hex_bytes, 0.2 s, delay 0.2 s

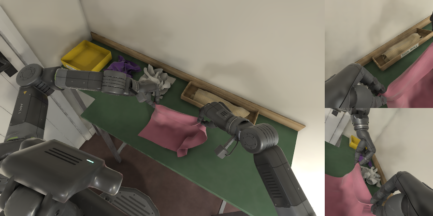R 167 599 320, -18 94 28, -51 -34 79, 0, tips 15 37 125, 24 49 125, 8 51 127, -10 43 56, -22 42 51. L -6 647 420, 25 96 -14, -66 7 -75, 0, tips 15 -38 125, 24 -50 126, 8 -49 126, -10 -43 56, -22 -42 51. Base. Camera 775, 3 85 52, 100 -4 0

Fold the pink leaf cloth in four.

7448378A18417F37E2FFF8008008008008008008008008008008008008008008007B674987E7D27D47E3FF5800800800800800800800800800800800800800800800800800800
